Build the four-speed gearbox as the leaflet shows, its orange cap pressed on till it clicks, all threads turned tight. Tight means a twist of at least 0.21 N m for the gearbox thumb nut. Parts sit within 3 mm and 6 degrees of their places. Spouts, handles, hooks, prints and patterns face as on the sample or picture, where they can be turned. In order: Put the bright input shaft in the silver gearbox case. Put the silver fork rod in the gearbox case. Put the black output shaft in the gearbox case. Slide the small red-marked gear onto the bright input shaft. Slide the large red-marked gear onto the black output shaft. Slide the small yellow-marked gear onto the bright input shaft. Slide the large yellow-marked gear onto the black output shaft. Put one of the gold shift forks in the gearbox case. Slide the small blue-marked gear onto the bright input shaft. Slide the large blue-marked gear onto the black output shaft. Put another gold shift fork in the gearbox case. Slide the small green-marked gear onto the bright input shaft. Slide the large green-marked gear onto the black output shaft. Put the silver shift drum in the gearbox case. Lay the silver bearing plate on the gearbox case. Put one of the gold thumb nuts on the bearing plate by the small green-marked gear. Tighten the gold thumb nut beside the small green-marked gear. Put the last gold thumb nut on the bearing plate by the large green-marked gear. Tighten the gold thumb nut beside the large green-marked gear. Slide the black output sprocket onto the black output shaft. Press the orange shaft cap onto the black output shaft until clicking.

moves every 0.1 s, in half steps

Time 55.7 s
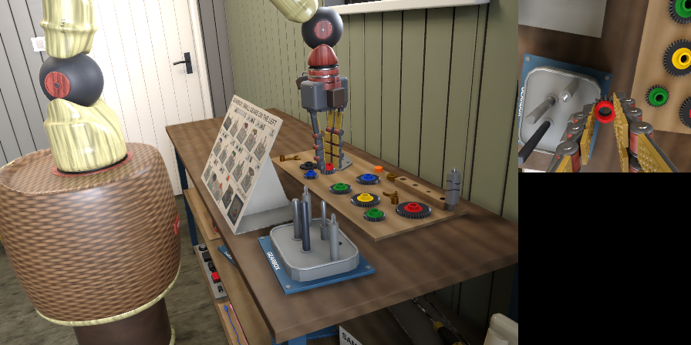C521 R529578460499600500587500549021e453436469

R418478426498498500500
R419492434498496502500
R427508444
R454526464
R481534485
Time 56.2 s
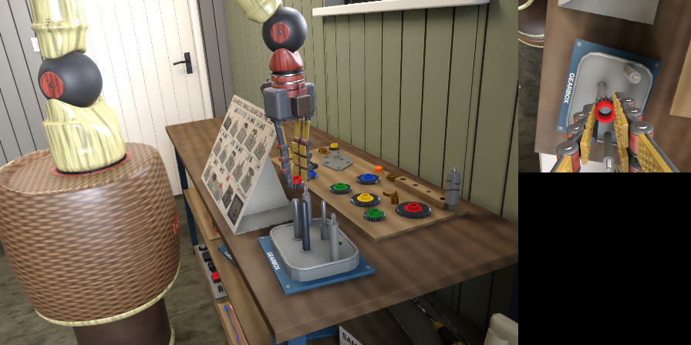C521 R510578444499600500586500551021e443431463

R494526496
hold
hold
hold
hold
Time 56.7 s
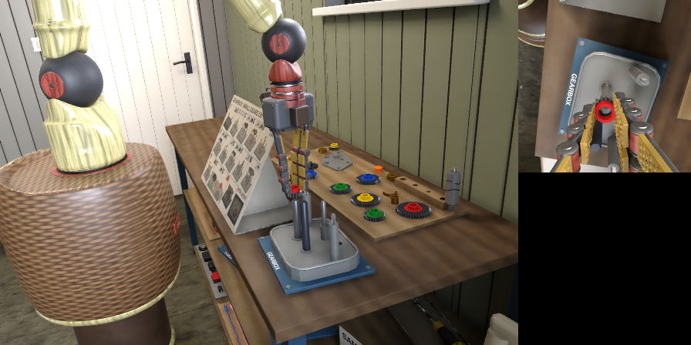C521 R510581443499600499586501551021e444432462

hold
R502498502
hold
hold
hold
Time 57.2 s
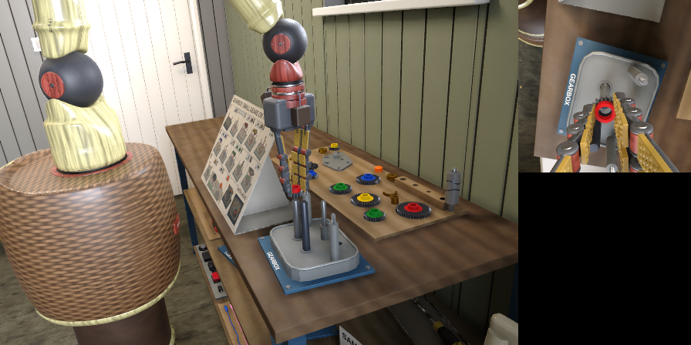C521 R510582444499600499586501551021e445433462

R496502500500498500500
R496508500500496500500
R498512498
R498512498502498498500
R498510500
